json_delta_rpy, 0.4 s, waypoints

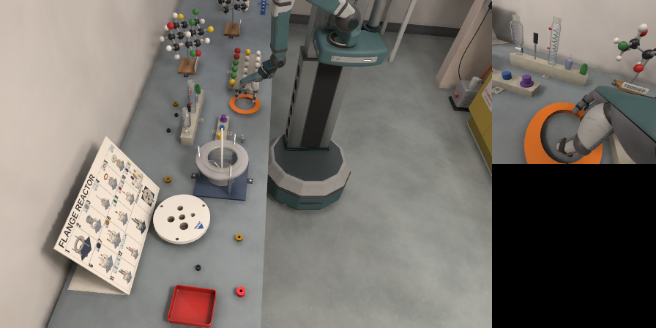R 191 -433 33, 41 -15 -90, -29 -96 3, 38, tips 15 11 124, 15 83 125, 6 44 74. Base. Camera 1614 -550 1173, -66 7 -74, 4 100 5

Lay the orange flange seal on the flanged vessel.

{"arm": {"position": {"x": -0.7, "y": 1.0, "z": -18.4}, "grip": 0.40, "thumb": {"thumb_x": 0.1, "thumb_y": -0.8, "thumb_z": 0.0}, "index": {"index_x": 0.0, "index_y": 0.5, "index_z": 0.0}, "middle": {"middle_x": 0.0, "middle_y": 0.0, "middle_z": 0.1}}}
